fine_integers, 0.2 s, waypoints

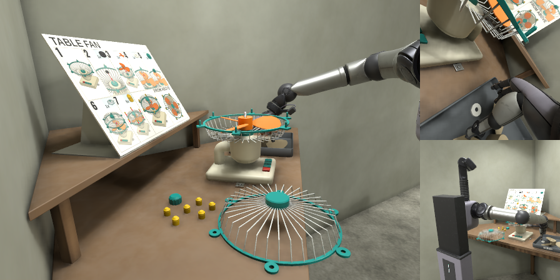R 465 -439 814, 2 1 -100, 96 27 3, 60, tips 13 -10 103, 13 89 104, 5 37 62, -8 34 55. Base. Camera 349 541 1096, 30 -92 -27, -95 -30 -4
46498,-43930,81437,18954,24891,349,6024,1265,-1008,10322,1330,8898,10384,534,3653,6235,-835,3391,5540,0,0,0

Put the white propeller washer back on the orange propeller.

46675,-44311,81449,19811,24215,353,5430,1265,-408,10422,1230,8298,10484,533,3659,6204,-834,3391,5550,-7,10,-2
